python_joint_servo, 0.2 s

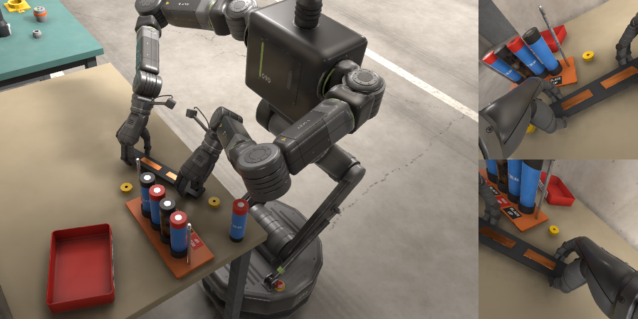R joints 69 66 -94 122 42 -42 58, 411 -203 24, -6 16 -98, 95 31 0, 39, tips 15 19 124, 23 72 125, 7 72 125, -10 43 56, -22 42 51. L joints 85 8 -115 119 38 -94 142, 354 -29 25, 5 -16 -99, -95 -31 0, 39, tips 15 -19 124, 24 -72 126, 6 -72 125, -10 -42 56, -22 -42 51. Torso joints 272. Base. Camera 805 651 925, -49 -52 -69, -78 62 9
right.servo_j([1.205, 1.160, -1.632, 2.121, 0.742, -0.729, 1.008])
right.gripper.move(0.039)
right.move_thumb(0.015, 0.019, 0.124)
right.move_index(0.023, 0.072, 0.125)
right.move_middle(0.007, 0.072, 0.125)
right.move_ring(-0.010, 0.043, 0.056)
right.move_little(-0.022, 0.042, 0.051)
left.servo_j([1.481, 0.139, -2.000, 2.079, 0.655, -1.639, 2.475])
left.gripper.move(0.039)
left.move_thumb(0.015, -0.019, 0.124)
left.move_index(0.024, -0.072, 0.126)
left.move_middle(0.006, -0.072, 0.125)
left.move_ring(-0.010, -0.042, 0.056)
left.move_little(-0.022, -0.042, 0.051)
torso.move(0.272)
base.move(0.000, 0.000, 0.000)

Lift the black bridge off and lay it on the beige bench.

right.servo_j([1.185, 1.154, -1.636, 2.108, 0.714, -0.714, 1.020])
right.gripper.move(0.024)
right.move_thumb(0.017, 0.040, 0.119)
right.move_index(0.022, 0.062, 0.123)
right.move_middle(0.006, 0.060, 0.122)
right.move_ring(-0.011, 0.043, 0.056)
right.move_little(-0.021, 0.042, 0.052)
left.servo_j([1.449, 0.144, -1.999, 2.068, 0.624, -1.643, 2.463])
left.gripper.move(0.024)
left.move_thumb(0.016, -0.040, 0.119)
left.move_index(0.023, -0.060, 0.123)
left.move_middle(0.006, -0.062, 0.122)
left.move_ring(-0.010, -0.043, 0.056)
left.move_little(-0.021, -0.041, 0.051)
